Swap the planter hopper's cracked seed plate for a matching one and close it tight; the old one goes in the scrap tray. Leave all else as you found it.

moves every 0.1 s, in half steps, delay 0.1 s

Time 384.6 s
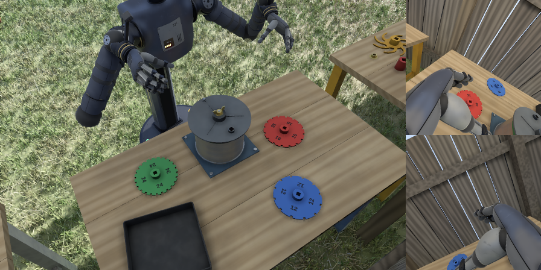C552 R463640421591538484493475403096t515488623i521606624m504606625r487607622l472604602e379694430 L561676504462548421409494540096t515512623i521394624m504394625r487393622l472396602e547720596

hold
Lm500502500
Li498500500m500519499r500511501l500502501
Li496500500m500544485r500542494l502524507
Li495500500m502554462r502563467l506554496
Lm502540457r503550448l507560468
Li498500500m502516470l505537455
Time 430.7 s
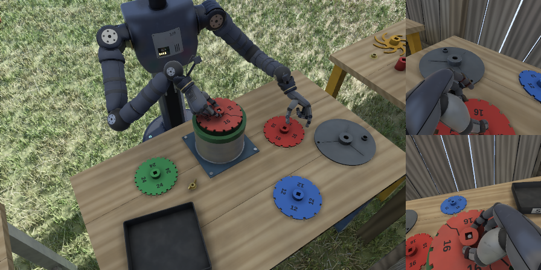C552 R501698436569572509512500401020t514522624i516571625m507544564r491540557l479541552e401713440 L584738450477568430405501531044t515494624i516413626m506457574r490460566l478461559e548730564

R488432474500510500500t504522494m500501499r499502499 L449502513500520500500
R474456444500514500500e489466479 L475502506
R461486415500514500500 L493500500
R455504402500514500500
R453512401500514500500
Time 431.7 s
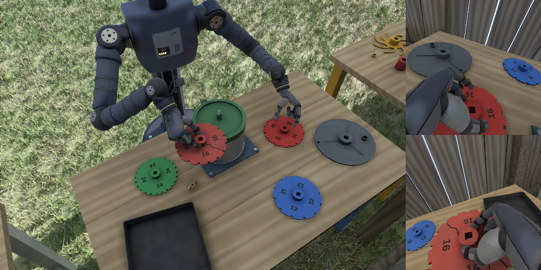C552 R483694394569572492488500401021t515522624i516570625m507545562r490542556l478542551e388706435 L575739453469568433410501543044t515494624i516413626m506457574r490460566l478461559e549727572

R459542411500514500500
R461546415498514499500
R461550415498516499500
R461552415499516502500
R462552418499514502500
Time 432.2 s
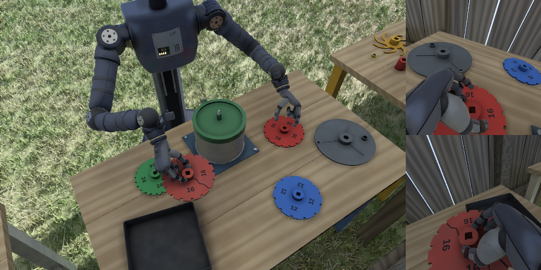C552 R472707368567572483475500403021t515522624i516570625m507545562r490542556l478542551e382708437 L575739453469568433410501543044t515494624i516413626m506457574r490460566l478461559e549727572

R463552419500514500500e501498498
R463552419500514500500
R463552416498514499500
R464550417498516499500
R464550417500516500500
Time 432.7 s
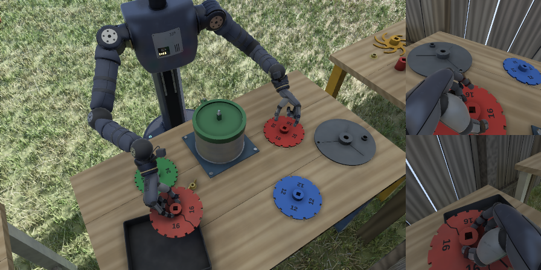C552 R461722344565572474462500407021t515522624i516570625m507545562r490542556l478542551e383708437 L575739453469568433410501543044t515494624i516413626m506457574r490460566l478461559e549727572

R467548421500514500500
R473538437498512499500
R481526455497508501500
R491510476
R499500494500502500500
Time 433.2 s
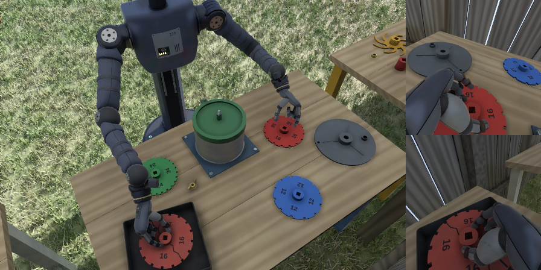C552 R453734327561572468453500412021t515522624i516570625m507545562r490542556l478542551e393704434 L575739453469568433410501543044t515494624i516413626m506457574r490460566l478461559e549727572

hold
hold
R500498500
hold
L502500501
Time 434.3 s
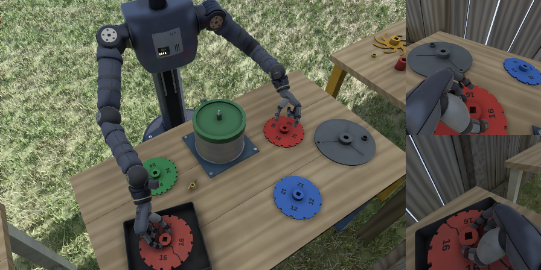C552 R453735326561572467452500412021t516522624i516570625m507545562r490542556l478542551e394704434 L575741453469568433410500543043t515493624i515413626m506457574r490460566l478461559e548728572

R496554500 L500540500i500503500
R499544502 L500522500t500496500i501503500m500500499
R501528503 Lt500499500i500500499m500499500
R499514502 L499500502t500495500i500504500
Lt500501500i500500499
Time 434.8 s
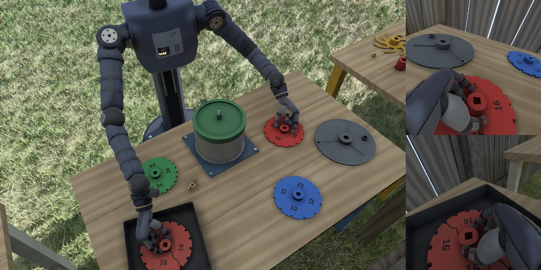C552 R452748326561571466452500412021t516522624i516570625m507545562r490542556l478542551e397707436 L575750453469568433410501543035t515487624i515418626m506457574r490460566l478461559e545730572

Lt500502500
Li500498500m500501500
R500502500t502517496i502483495 Lt500496500i500505501
R500500500t500506499i500494499
Rt500499500i500501500 Lt500495500i500505500
R500498500t500498500i500502500 Lt500496500i500506500
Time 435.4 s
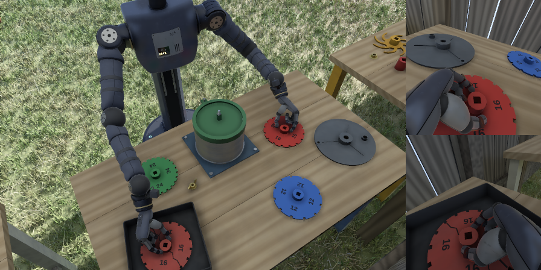C552 R451748326561571466452500412021t516522624i516571625m507545562r490542556l478542551e397707436 L575750453469568433410501543030t515485624i515422626m506457574r490460566l478461559e545730573

R500494500t500497500i500503500 Lt500496500i500506500
R500472500t500496500i500504500e487492494 Lt500496500i500506500
R500448500t500492500i500508500m500499505r500500503l500500503e479486492 Lt500496500i500500499
R498438499499496502500t500494500m500499506r500499504l500499503 L500498500t500501500i500502500
R501436503500490504500m499500507r500498507l501498506 Lt501492499i501511498m500500499r500500499l500500499
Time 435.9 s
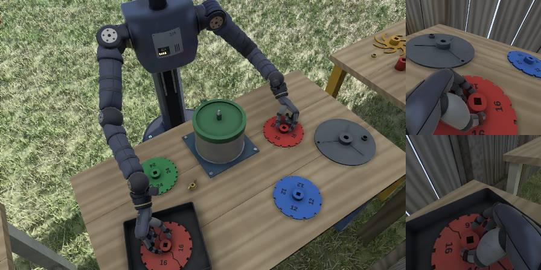C552 R451742326561571466452500412030t516516624i516577626m507544564r490542557l478542552e395706435 L575750453469568433410501543023t515480625i515428626m506457574r490460566l478461559e545730573

R502436508496480510500t499499500m499500506r500500504l500499503 Lt501483496i502519495m500500497r500500497l501500497
R508436514493470515500m500500505r500500504l500500503 L500500500t502476494i503523493m500500497
R510440525494466517500r500500502l500500502 Lm500500497r500500497l501499497
R514446534495466516500m500500502r500500502 Li503522494m500500497r500500497
R516454538495468516500r500500502 Lt502477494i503522493m500500497l500500498
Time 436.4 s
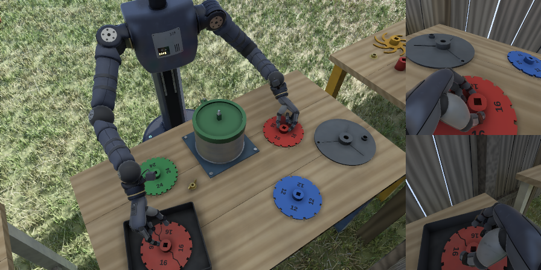C552 R453725330559577476472492404035t515512624i516581625m506544573r490541564l478540558e387701432 L575750453469568433410500543020t515479624i515431625m506457571r490460563l479461556e545730573

R517460537495468516500l501500501 L500494500m500500497r500500497l500500498
R517468537495466516500r500499501 L498466499
R516474538495466516500l500499501e479482496 L494434499500504500500m500500497r500499497l500499498
R515480540495468516500e480484497 L482412496500508500500
R517486541494468517500e485486498 L469400493500510500500m500500497l500499498
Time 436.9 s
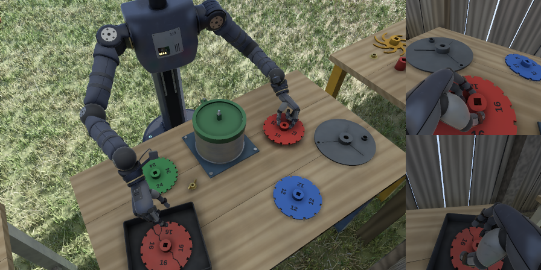C552 R457716341552585489505484401035t515512624i516581625m506544574r490540566l479540559e381697431 L575743453468568434410500544020t515479624i515431625m506457567r490460559l479460553e547728572

R519496542494466517500l501500500 L462400493500510500500m500499498r500499499
R519500542495466516500 L459402491500510500500
R519506542495468516500 L454404490500510500500
R518514544495468516500 L451406488500510500500m500499499r499499499l500499499
R518522544495466516500 L443410486500512500500e538466453
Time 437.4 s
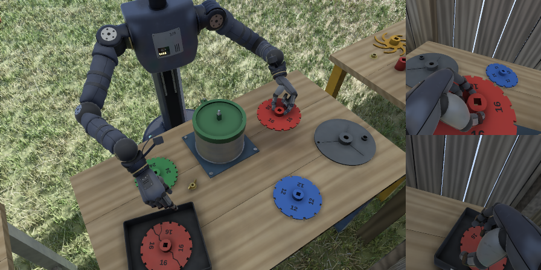C552 R462715353539592498538482409035t515512624i516581625m506544574r490540566l479539560e378694431 L564716451462568437415500552020t515479624i515431625m506456564r490458557l478459551e558721566

R519526545495466516500 L434418485500512500500e534468448
R521532546495468516500 L425428484500512500500
R521538546495468516500 L417440482499512502500
R519542545495468516500 L409454479499512502500
R520546548495468516500 L403468478500512500500
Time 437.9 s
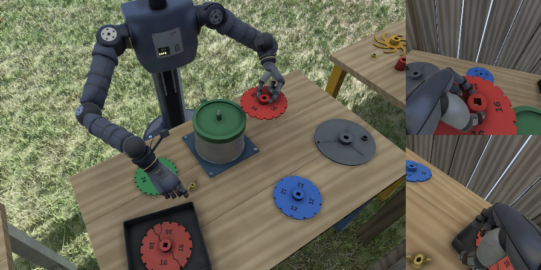C552 R467723366524597503567486427035t515512624i516581625m506544574r490540566l479539560e378696432 L544695446456568442421500561021t515479624i515431625m506455563r490458556l478458551e566713550

R520546548495466516500 L399482477500512500500
R520546548493466515500 L398492479500510500500
R520548548492468516500 L398500479500510500500
R521546546495470516500 L402504479499510502500
R516536538496474514500 L419506483499508502500
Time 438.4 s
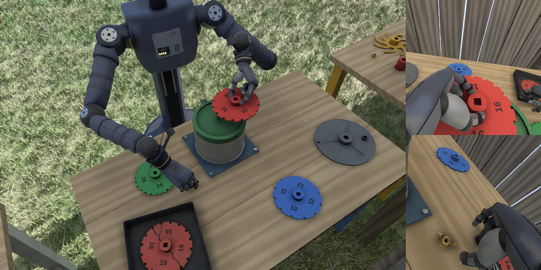C552 R472736379508600502588494453035t515512624i516581625m506544574r490540566l479539560e381700433 L516690440450568447427501569021t515479624i515431625m506455563r490458556l478458551e560715526

R513526529496480510500 L442504488500506500500
R507512516 L470502495500504500500
hold
hold
L502498501
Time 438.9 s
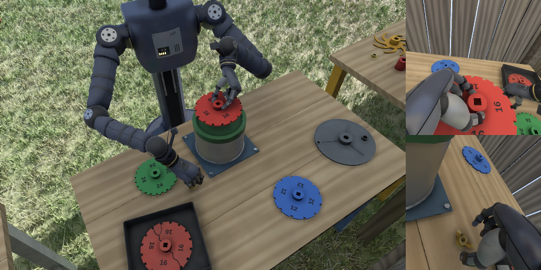C552 R474742385501600500594499466035t515512624i516581625m506544574r490540566l479539560e383701433 L503692437447568449431500572021t515479624i515431625m506455563r490458556l478458551e554717516

hold
hold
R500500500
hold
Lt504477494r500499500
R500500500
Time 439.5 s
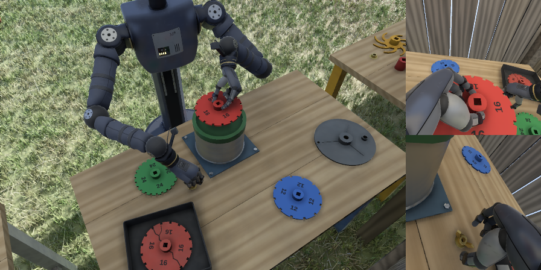C552 R474742385501600500594499466035t515512624i516581625m506544574r490540566l479539560e383701433 L503692437447568449431500572021t515479624i515431625m506455563r490458556l478458551e554717517

hold
hold
L501512498
L504524498
L503534499
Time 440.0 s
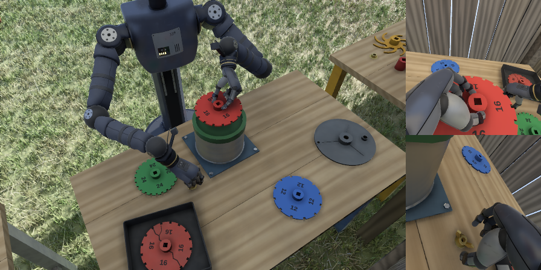C552 R474743385501600500594499466035t515512624i516581625m506544574r490540566l479539560e383701433 L503693437447568449431500572021t516479624i515431625m506455563r490457556l478458550e554718517

L502538501
L500534500
L500526500
L499522502
L499520502
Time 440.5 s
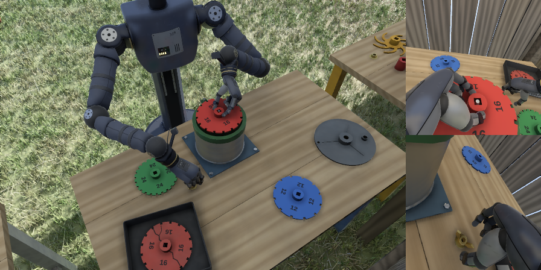C552 R474743385501600500594499466035t515512624i516581625m506544574r490540566l479539560e383701433 L503702437447568449431500572021t516479624i515431625m506455563r490457556l478458550e553722525

L500520500
L500520500
L500512500
hold
Lt502477494
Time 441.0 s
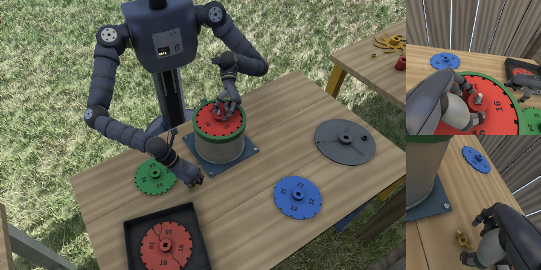C552 R474743385501600500594499466035t515512624i516581625m506544574r490540566l479539560e383701433 L503707437447568449431501572021t516479624i515431625m506455563r490457556l478458550e553725529

hold
Lt501482496i502517496
Lt500494499i500506499
L500498500t500501500i500499500
L500496500t500502500i500498500
L500492500t500503500i500497500e508492495
L500472500t500504500i500496500
L500452500t500511500i500488500m500501505r500502503l500502504
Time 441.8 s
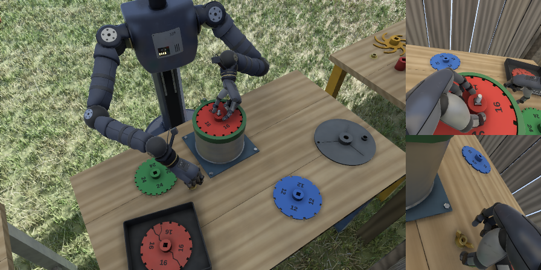C552 R474743385501600500594499466035t515512624i516581625m506544574r490540566l479539560e383701433 L503706437447568449431500572026t516482625i515427625m506455563r490457556l478458550e553724528

L500438500500498500500t500512500i500486500m500501506r500503504l500501503
L509438501500494500500i500489500m500500506r500502506l501502505
L541462502500486500500m500500506l501501502
L576492502500478500500i500498500m500500505l500500502
L592518503500476500500r500500502l500500502
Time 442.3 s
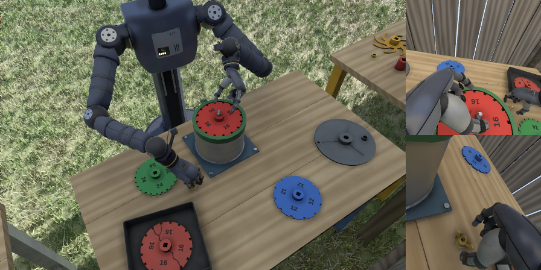C552 R474743385501600500594499466035t515512624i516581625m506544574r490540566l479539560e383701433 L510693437452568445425501566045t516495625i515412626m506456571r490460562l478460556e555718519

L598532502500478500500t499500500m500500502r500500502e529500572
L596538501500480500500r500500502
L596536501500478500500r500500502l501500502
L596536501500478500500
L596538501500478500500
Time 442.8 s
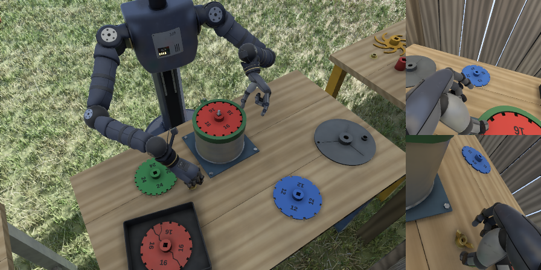C552 R474743385501600500594499466035t515512624i516581625m506544574r490540566l479539560e383701433 L537701437464568436413500549046t515495624i515412626m506456574r490460565l479461558e561718537

L596538501498478499500
L596536501498478499500e507494542
L595536502501478498500
L595536502501478498500
L596536501500478500500
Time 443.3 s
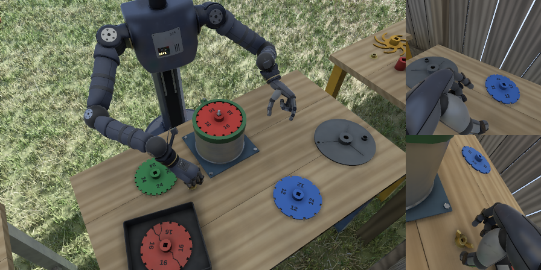C552 R474742385501600500594499466035t515512624i516581625m506544574r490540566l479539560e383701433 L565712437478568430405501530046t515495625i515412626m506456574r490460566l479460559e563717549

L596536501500478500500
L596536501500478500500
L596538501500478500500e499500497
L594536500500478500500e501500491
L596534501500478500500e498502485
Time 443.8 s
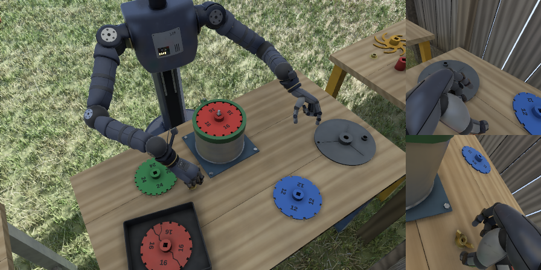C552 R474742385501600500594499466035t515512624i516581625m506544574r490540566l479539560e383701433 L593722437492568427401500510046t515495624i515412626m506456574r490460566l479460559e562718551

L596536501500478500500e498504477
L594536500501478498500e498502473
L594536500501478498500
L593534498498478499500
L584532498500480500500
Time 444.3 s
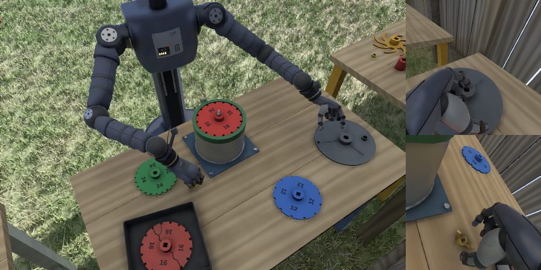C552 R474742385501600500594499466035t515512624i516581625m506544574r490540566l479539560e383701433 L620732438507568427401500490046t515495625i515412626m506456574r490460566l479460559e562718545

L569526498500484500500
L552518499500488500500
L538514500500490500500
L520506498
hold
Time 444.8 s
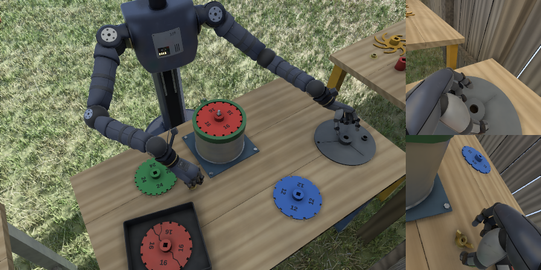C552 R474743385501600500594499466035t515512624i516581625m506544574r490540566l479539560e383701433 L636739438516568429402500478046t515495625i515412626m506456574r490460566l479460559e562717535

hold
hold
hold
L500524500
L501546498
L501550498e492510497
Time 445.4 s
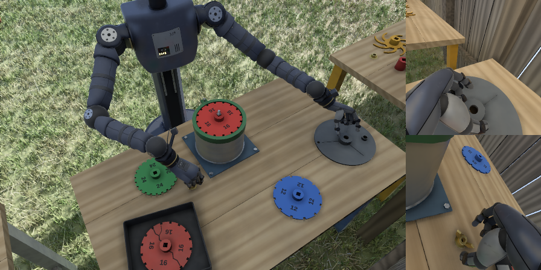C552 R474742385501600500594499466035t515512624i516581625m506544574r490540566l479539560e383701433 L636741437516568429403500478046t515495625i515412626m506456574r490460566l479460559e561717534

L500540500e494506499
L499522502e496504500
hold
R500500500
hold
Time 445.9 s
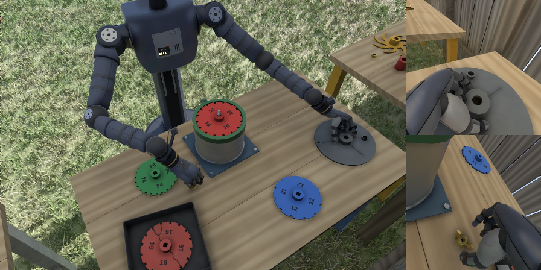C552 R474743385501600500594499466035t515512624i516581625m506544574r490540566l479539560e383701433 L636749437516568429403500478046t515495625i515412626m506456574r490460566l479460559e559719533

Lt500497500i500503500
Lt500496500i500504500
Lt500496500i500504500
Lt500496500i500504500
Lt500497500i500504500
Lt500497500i500505500
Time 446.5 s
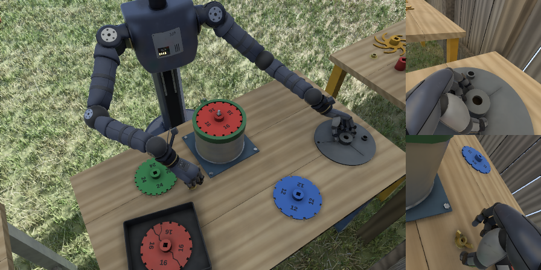C552 R474742385501600500594499466035t515512624i516581625m506544574r490540566l479539560e383701433 L636749437516568429403500478037t515489624i515419626m506456574r490460566l479460559e559719533

Lt500497500i500505500
L500500500t500497500i500500499
L500500500t500496500i500499500
Lt500496500
Lt500501500
Lt501489499i501513499m500500499r500500499
Lt502477495i502525495m500500497r500500497l500500498
Lt503467491i504533491
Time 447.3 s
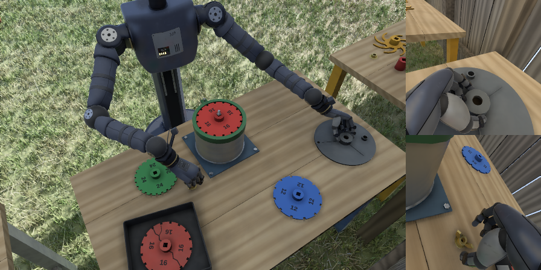C552 R474742385501600500594499466035t515512624i516581625m506544574r490540566l479539560e383701433 L637749437516568429403500478031t515484624i515421626m506456574r490460565l479460559e559719533

Lm500500497r500500497l501500497
L500494500t503466491i504533491m500500497r500500497
L500488500m500500497l501499498
L500478500i503534490m500500497r500500497l500500498
L496466500
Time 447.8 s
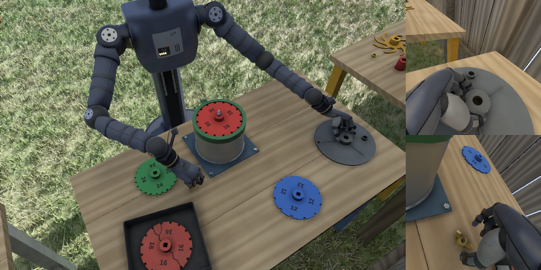C552 R474743385501600500594500466035t515512624i516581625m506544574r490540566l479539560e383701433 L636749437516569429403499477029t514483624i516422625m506456568r490460561l479460555e560719533

L476456501499506497500m500500497r500499497l500500498
L454452502499512497500
L434442504498516499500t508467490m500500497r500499498l500499498
L420434504498520499500e512494550
L414436503500522500500e514490546
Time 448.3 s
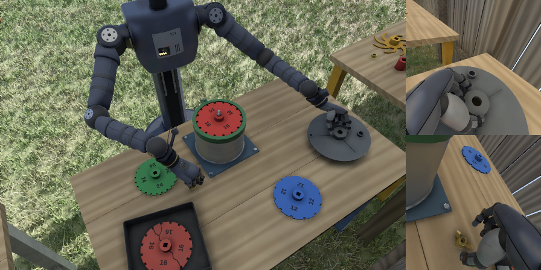C552 R475743385500600500594500466035t515512624i516581625m506544574r490540566l479539560e383701433 L625738437510568428401500487029t512483624i515422625m506456564r490459557l478459552e561719540

L414438503500522500500m500499499r500499499l500499499e512488538
L415438501500524500500e512486531
L416436502500524500500e513484525
L415436501497522501500r499499499e512484519
L415436501497522501500e512484515
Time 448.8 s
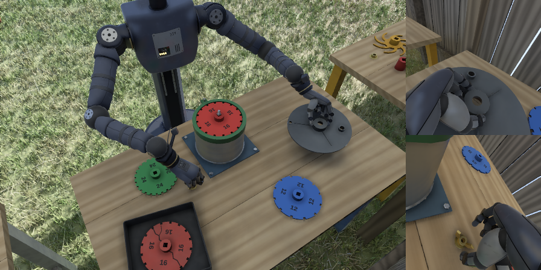C552 R474743385501600500594500466035t515512624i516581625m506544574r490540566l479539560e383701433 L601722437495569427400500508030t514483624i515422625m506455563r490458556l478458551e564716549

L415438501500522500500e512482507
L416438502500522500500e512482500
L416436502500522500500e512484496
L416438502500522500500e512484488
L415440501499524502500e509486482
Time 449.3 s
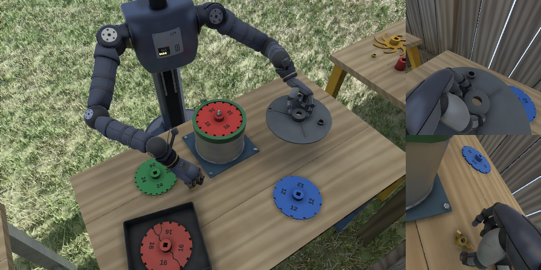C552 R474743385501600500594500466035t515512624i516581625m506544574r490540566l479539560e383701433 L577707437480569430404500528030t514483624i515422625m506455563r490458556l478458551e566712550

L412444502499524502500e506490478
L408450500500522500500e505494470
L408456500500522500500e502494466
L406462500500524500500e499496464
L403466501500524500500e496500457
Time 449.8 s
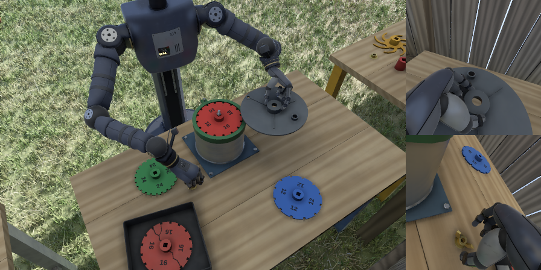C552 R474743385501600500594499466035t515512624i516581625m506544574r490540566l479539560e383701433 L552694437465569436412500548030t514483624i515422625m506455563r490458556l478458551e568710543

L402474503499522502500e491504457
L400480502499522502500e488506455
L401486500500524500500e484508450
L401492500500524500500e479510450
L401498500500522500500e477512450
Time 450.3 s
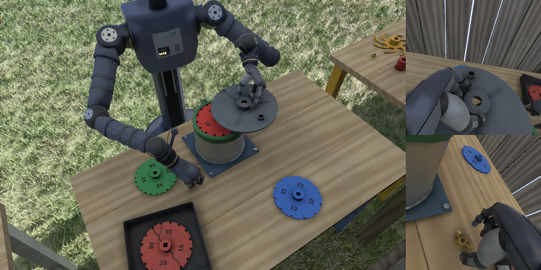C552 R474743385501600500594499466035t515512624i516581625m506544574r490540566l479539560e383701433 L524690437452569445425500566030t514483624i515422625m506455563r490457556l478458551e565711530

L407502502500520500500e475512454
L426500501499516502500e477510465
L450500502499512502500e484506476
L475498503
L493496503t507467491i504533491r500499500
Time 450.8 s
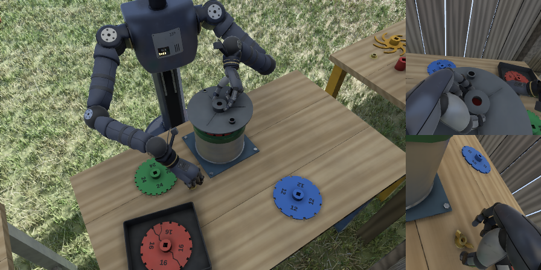C552 R474743385501600500594499466035t515512624i516581625m506544574r490540566l479539560e383701433 L503691437444568453436499577030t514483624i515422625m506455563r490457556l478458551e558714518

hold
hold
R499518502t500504500i499496500 L502508504499498502500
R499536502t500505500i499495500 L502522504500496504500
R499540502t500505500i500495500 L502532504
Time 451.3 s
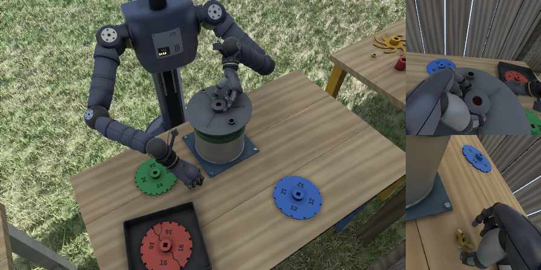C552 R474745385501600500594500466033t515514624i515579626m506544574r490540566l479539560e383702433 L503693437444568453435499576030t515483624i515422625m506455563r490457556l478458551e558715519

R499534502t500504500i500495500 L502534501
R499520502t500504500 L501532503
Ri500496500 L501524503
R499498502499500502500t501510498i501489498m500500498r500500498l500500498 L501520503
Rt500501500i500499500m500500501r500501500l500500501 L499516502
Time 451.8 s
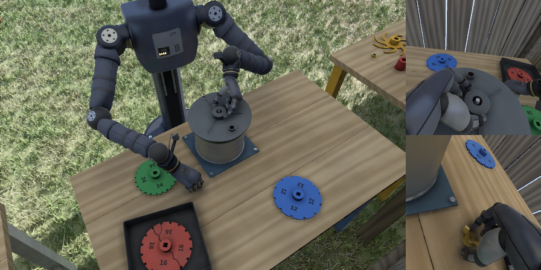C552 R474751385501600500594499466023t515520624i515573626m506544574r490540566l479539559e384705435 L503702437443567452434498575030t515483624i515422625m506455563r490457556l478458551e557720526

Ri500503500m500500501r500500501l500500501 L499508502
Rr500500501l500500501
hold
hold
Rt500505500i500497500 L499498502t503474494i502525494
Rt500506500i500496500 Lt501491499i501509499
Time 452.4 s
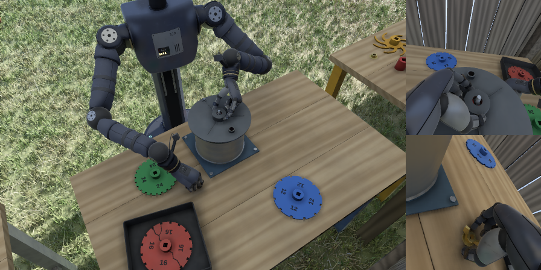C552 R474751385500600500594500466023t515521624i515573625m506544574r490540566l479539560e384705435 L503705437443567452435498576030t515483624i515422625m506455563r490457556l478458551e556721528

Rt500506500i500496500 L499496502t500501500i500499500
Rt500505500i500496500 Lt501502500i501498500
Rt500504500i500496500 L499496502t501503500i500497500
Rt500504500i500496500 L500494500t500504500i500497500
Rt500504500i500496500 L500474500t500512500i500489500m500501505r500502503l501502502
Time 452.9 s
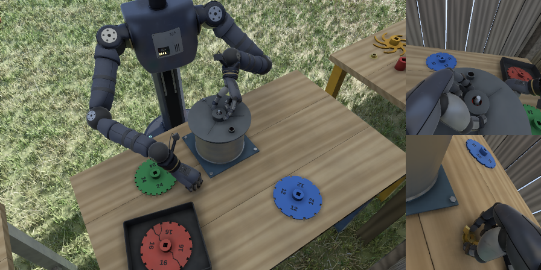C552 R474751385500600500594500466011t515529624i516567625m506544574r490540566l479539560e384705435 L503704437443567452434498576035t515486624i515418625m506455563r490457556l478458551e556721528

Rt500504500i500496500 L502452501m500500506l501503503
Rt500505500i500495500 L507434504500500500500t500507500i500495500m500500506r500502507l500502505
Rt500500499i500495500 L520430510t500502500m500500506r500500505l500501504e521460473
Rt500502499i500498499 L552456523499500502500m500501505r500500503e537468528
R500502500t500508498i500494498m500500499r500500499l500500499 L586484536r500500502l501500502
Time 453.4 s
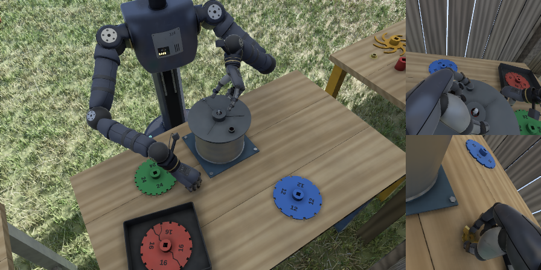C552 R474751385500600500594500466007t515531625i516563626m506544574r490540566l479539560e384705435 L506689439443566452434499575050t515497624i515409625m506456572r490459563l478461556e559714521

Rt501514496i501490496m500500497r500500497l501500497 L599496545497498501500r500500502l501500502
R500496500t501517495i502486496 L599498545m500500501r500500502
R500468500500502500500t501515495m500500497r500500497l501501497 L596498543497500501500r500500502l500500502
R500434500500506500500m500500497r500500497l501500497e492468486 L595498540
R500410500500512500500m500500497r500500497l500500498 L594498542r500501501e500490587
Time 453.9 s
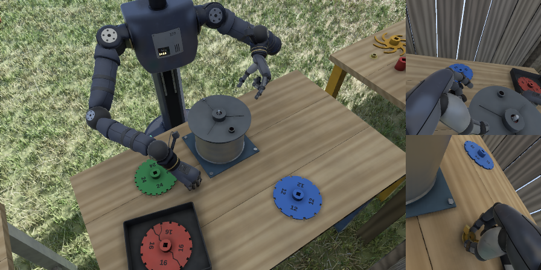C552 R474746385500600500594500465005t515534624i515563626m506544571r490540563l479540556e384704434 L533688451443565450434500575049t515497624i515409625m506456574r490459565l479461559e569709549

R501400503500516500500t501513496i503485495m500500497r500500497l500500498 L586498539497498501500
R505398508500518500500 L552498523
R508398514500518500500m500500497r500501497l500501498
R514402523500518500500
R521408534500520500500m500500497l500501498 L498500499
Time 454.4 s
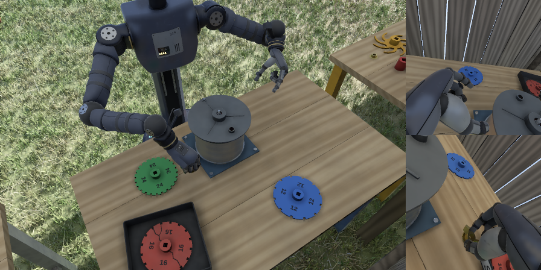C552 R475719388500600499587500450005t516534624i516563626m506544567r490541558l479540553e383693430 L548687457443564449433500575049t515497624i515409625m506456574r490460566l478461560e568708563

R528416550502520501500m500500497r500501498
R533426560502518501500
R540440572500518500500e537468490
R543452578500518500500m500501499r499502499l500501499
R546462582500516500500
